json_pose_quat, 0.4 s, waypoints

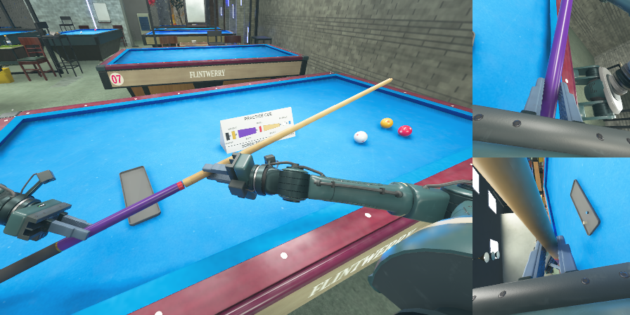R 492 -132 228, 74 64 -20, -2 -27 -96, 19. L 500 171 146, -44 -79 -43, -82 16 55, 23. Base. Head -24 36. Camera 110 -36 556, 74 -33 -59, -41 -91 0
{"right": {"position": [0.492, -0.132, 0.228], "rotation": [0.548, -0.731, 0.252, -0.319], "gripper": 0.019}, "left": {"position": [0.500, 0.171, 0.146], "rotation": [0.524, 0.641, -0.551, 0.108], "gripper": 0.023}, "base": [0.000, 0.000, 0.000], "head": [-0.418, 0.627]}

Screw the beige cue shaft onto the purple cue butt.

{"right": {"position": [0.492, -0.132, 0.229], "rotation": [0.523, -0.747, 0.302, -0.277], "gripper": 0.000}, "left": {"position": [0.499, 0.171, 0.147], "rotation": [0.488, 0.643, -0.571, 0.150], "gripper": 0.000}, "head": [-0.416, 0.627]}
